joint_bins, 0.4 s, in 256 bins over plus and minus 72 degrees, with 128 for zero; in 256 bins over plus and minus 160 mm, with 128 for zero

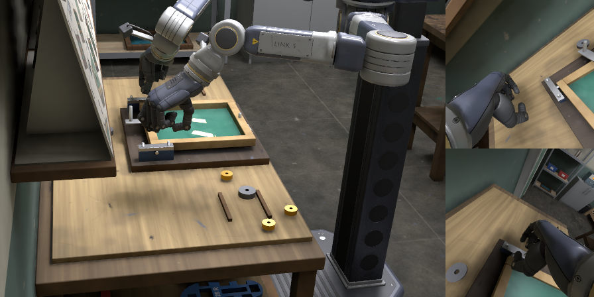R joints -19 96 -111 44 81 -106 152, 560 27 83, 21 2 -98, 1 -100 -1, 13, tips 17 27 106, 17 66 107, 6 43 73, -10 42 63, -22 39 57. L joints 71 95 -88 91 81 -57 23, 550 367 130, 0 0 -100, -100 0 0, 13, tips 18 -27 106, 17 -67 108, 6 -43 74, -10 -40 66, -21 -39 60. Torso joints 506. Base. Camera 730 1577 727, -21 -86 -46, -98 21 5

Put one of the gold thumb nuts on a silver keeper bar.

127 128 128 127 128 128 128 34 128 128 128 128 128 128 128 127 129 128 128 129 128 128 128 128 128 128 128 128 128 127 34 128 128 128 128 128 128 128 128 128 128 128 128 128 128 128 128 128 156 128
